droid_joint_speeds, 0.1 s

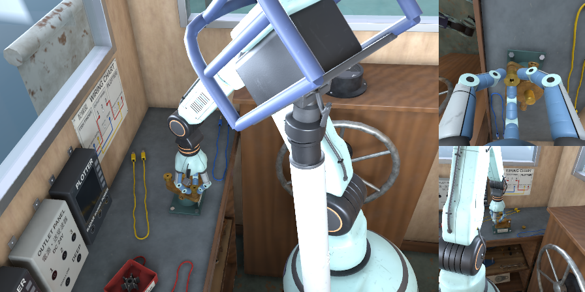R joints -1 13 121 0 37 1, 381 12 105, 0 1 -100, 100 0 0, 21, tips 0 -19 146, 16 9 146, -16 9 146. Torso joints 251. Base. Camera -201 651 1010, 45 -60 -66, -83 -56 -5

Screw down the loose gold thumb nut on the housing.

[0.02, -0.01, -0.01, 0.04, 0.03, 2.01, 0.95, 0.000, 0.000, 0.000, 0.000, 0.000, 0.000, 0.000, 0.000, 0.000, 0.000, 0.000, 0.000, 0.00]
